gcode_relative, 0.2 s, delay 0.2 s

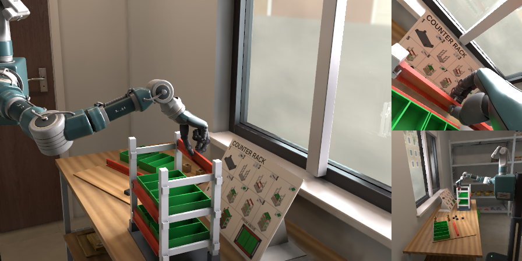R 663 -399 314, 5 -16 -99, 98 19 2, 5, tips 15 36 125, 24 56 126, 6 57 125, -10 43 56, -22 42 51. Base. Camera 394 -1628 776, 21 93 -30, 98 -21 2

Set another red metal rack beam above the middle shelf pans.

G91 G1 X0.7 Y-0.2 Z-5.6 A0.0 B0.0 C0.0 S0.0
